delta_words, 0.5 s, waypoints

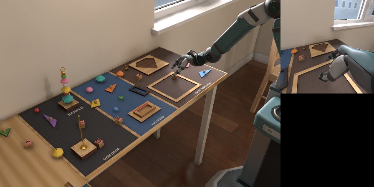R 186 702 1231, -66 75 -3, -5 -1 100, 33, tips 15 14 124, 16 79 125, 6 44 74. Base. Camera 784, 1 57 82, 100 -1 0

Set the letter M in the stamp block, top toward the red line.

R right 24 down 22 away 33 cw 5 tipleft 2 close 1t500499500i500501501m500500500 B500500499
